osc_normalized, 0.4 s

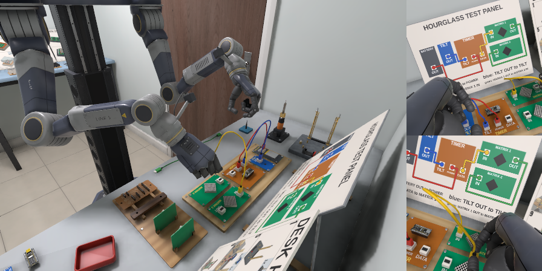R 621 -5 93, 4 42 -90, 100 -5 2, 0, tips 17 35 106, 19 54 109, 7 45 63, -10 43 56, -22 42 51. L 584 175 181, 5 -42 -91, -100 -4 -3, 10, tips 17 -29 106, 18 -66 108, 7 -43 74, -10 -40 66, -21 -39 59. Base. Camera 913 -362 491, -57 63 -53, 74 68 1

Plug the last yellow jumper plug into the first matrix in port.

[0.067, 0.470, -0.100, 0.047, -0.033, -0.067, 1.00, 0.000, 0.000, 0.000, 0.000, 0.000, 0.000, 0.000, 0.000, 0.000, 0.000, 0.000, 0.000, 0.000, 0.000, 0.000, -0.264, 0.245, -0.446, 0.034, 0.020, -0.062, 0.78, 0.000, 0.000, 0.000, 0.000, 0.000, 0.000, 0.000, 0.000, 0.000, 0.000, 0.000, 0.000, 0.000, 0.000, 0.000, 0.000, 0.000, 0.000]
